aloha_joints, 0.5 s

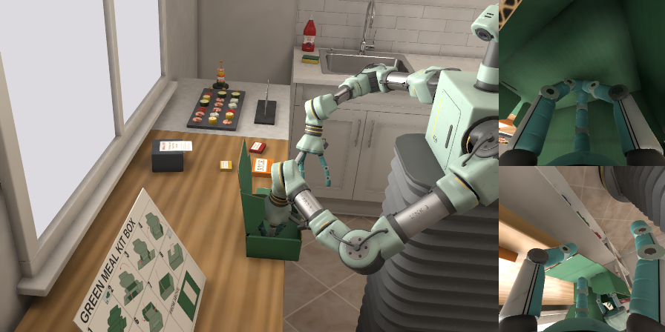R joints 58 67 -78 113 101 -70 -50, 419 -284 919, 10 34 -93, -39 88 28, 93, tips 0 -17 147, 71 41 147, -56 33 147. L joints 47 15 -52 90 84 -114 -1, 528 32 899, 14 -21 -97, 4 98 -21, 1, tips 0 8 146, 7 -2 147, -9 -5 147. Torso joints 467. Base. Camera 535 1204 1765, 4 -88 -48, -100 -8 5
[0.817, 0.256, -0.900, 1.563, 1.471, -1.993, -0.012, 0.01, 0.000, 0.008, 0.146, 0.007, -0.002, 0.147, -0.009, -0.005, 0.147, 1.011, 1.162, -1.369, 1.964, 1.771, -1.230, -0.871, 0.66, 0.000, -0.017, 0.147, 0.071, 0.041, 0.147, -0.056, 0.033, 0.147, 0.467, 0.000, 0.000, 0.000]

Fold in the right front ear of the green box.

[0.790, 0.246, -0.900, 1.525, 1.428, -1.954, -0.060, 0.11, 0.000, 0.022, 0.152, 0.015, 0.004, 0.149, -0.009, -0.005, 0.147, 0.910, 1.215, -1.326, 1.802, 1.906, -1.082, -1.223, 0.66, 0.000, -0.017, 0.147, 0.071, 0.041, 0.147, -0.057, 0.033, 0.147, 0.466, 0.000, 0.000, 0.000]
